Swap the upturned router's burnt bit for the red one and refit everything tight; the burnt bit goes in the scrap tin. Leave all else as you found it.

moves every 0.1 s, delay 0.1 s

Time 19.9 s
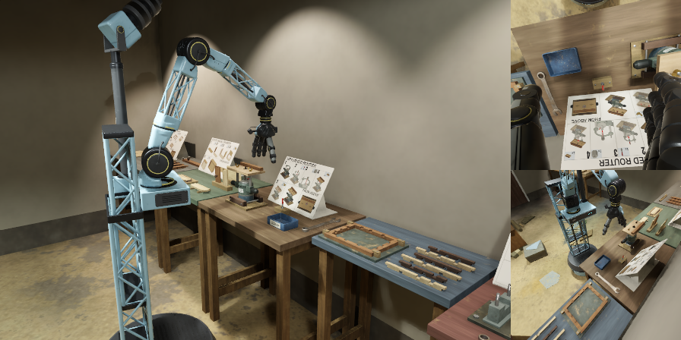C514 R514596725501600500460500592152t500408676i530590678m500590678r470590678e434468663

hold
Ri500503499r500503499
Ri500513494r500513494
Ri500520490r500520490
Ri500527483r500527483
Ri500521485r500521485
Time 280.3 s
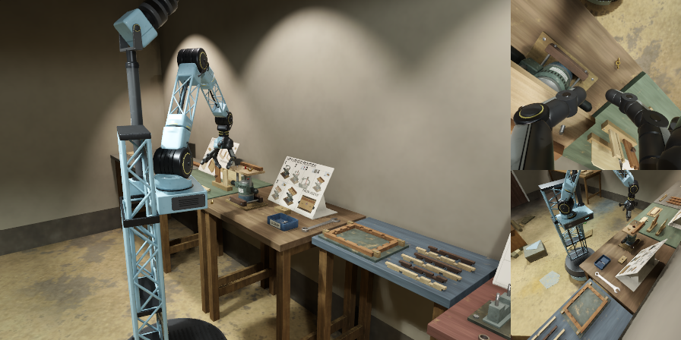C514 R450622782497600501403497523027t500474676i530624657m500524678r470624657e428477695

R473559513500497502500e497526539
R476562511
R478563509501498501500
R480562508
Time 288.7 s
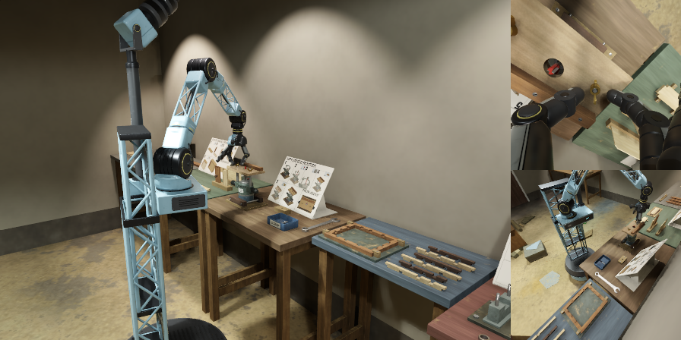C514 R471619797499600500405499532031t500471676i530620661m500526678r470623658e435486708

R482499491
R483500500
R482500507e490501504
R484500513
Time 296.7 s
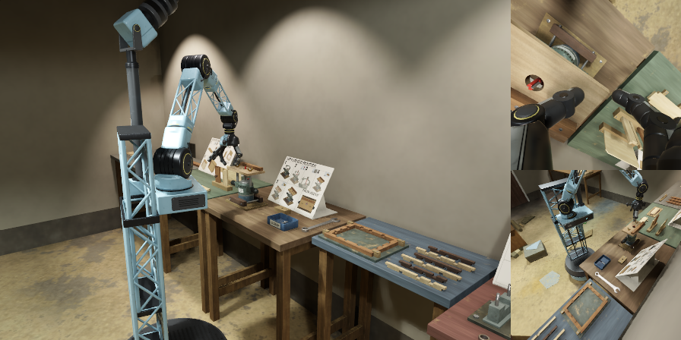C514 R461618795500600500405500532039t500472674i530624657m500535678r470625657e430483704

R502453499t500491502
R501447499
R500453500t500495502
R500472501
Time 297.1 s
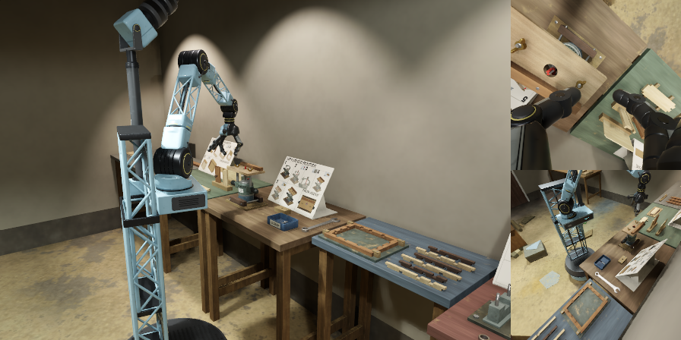C514 R461600795500600501405500532047t500465675i530624657m500535678r470625657e428478697

hold
hold
hold
hold
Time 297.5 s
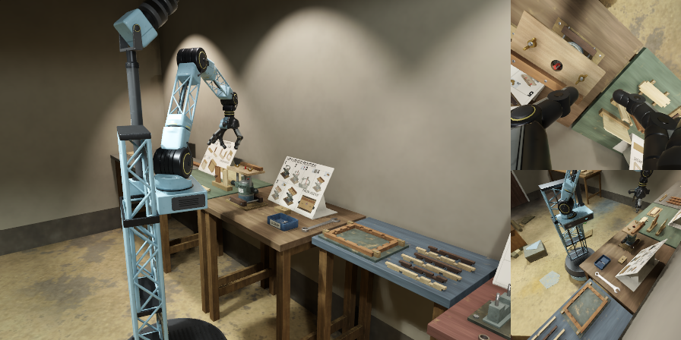C514 R461593795500600500405500532049t500462676i530624657m500535678r470625657e428476695

hold
hold
hold
hold
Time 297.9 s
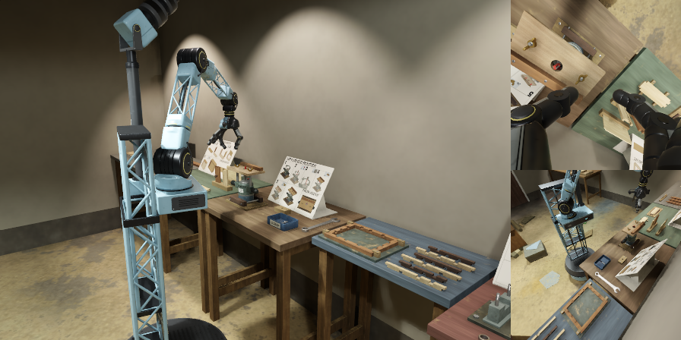C514 R461593795500600500405500532050t500462676i530624657m500535678r470625657e428476695

hold
hold
hold
hold
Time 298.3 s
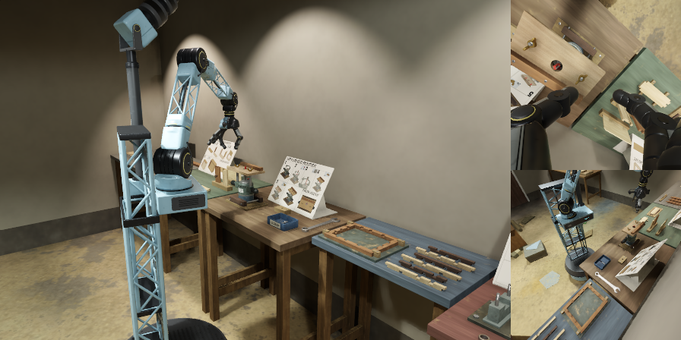C514 R461593795500600500405500532050t500462676i530624657m500535678r470625657e428476695

done
